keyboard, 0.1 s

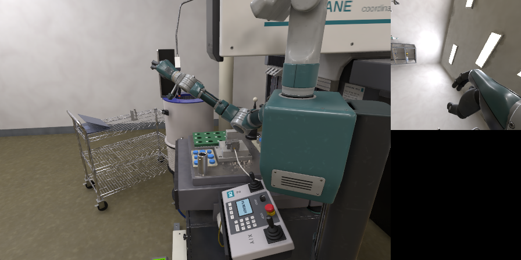R -204 130 1233, -47 9 88, -61 -75 -25, 38, tips 15 20 124, 24 73 125, 6 73 125, -10 40 66, -21 39 60. Base. Camera 610, -1 36 93, 100 3 0

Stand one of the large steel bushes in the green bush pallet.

> d7 f13 w10 k4 e1
